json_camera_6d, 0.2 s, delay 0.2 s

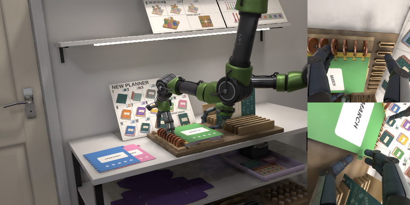R 260 102 1609, -58 62 53, -63 -75 19, 26, tips 0 -22 145, 12 21 147, -12 21 146. L 50 120 1583, 8 97 24, -36 -19 91, 126, tips 0 73 145, 12 -71 147, -12 -70 147. Base. Camera 1295, -8 -98 -21
{"right": {"position": [0.260, 0.102, 1.609], "rotation": [-0.516, 0.220, -0.828, -0.631, -0.752, 0.193], "gripper": 0.026, "thumb": [0.000, -0.022, 0.145], "index": [0.012, 0.021, 0.147], "middle": [-0.012, 0.021, 0.146]}, "left": {"position": [0.050, 0.120, 1.583], "rotation": [-0.929, 0.155, -0.337, -0.363, -0.195, 0.911], "gripper": 0.126, "thumb": [0.000, 0.073, 0.145], "index": [0.012, -0.071, 0.147], "middle": [-0.012, -0.070, 0.147]}, "base": [0.000, 0.000, 0.000]}

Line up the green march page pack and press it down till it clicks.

{"right": {"position": [0.272, 0.096, 1.578], "rotation": [-0.479, 0.222, -0.849, -0.645, -0.746, 0.169], "gripper": 0.026, "thumb": [0.000, -0.022, 0.146], "index": [0.012, 0.021, 0.147], "middle": [-0.012, 0.021, 0.146]}, "left": {"position": [0.045, 0.116, 1.578], "rotation": [-0.929, 0.154, -0.336, -0.362, -0.200, 0.910], "gripper": 0.126, "thumb": [0.000, 0.072, 0.146], "index": [0.012, -0.071, 0.147], "middle": [-0.012, -0.071, 0.147]}, "base": [0.000, 0.000, 0.000]}
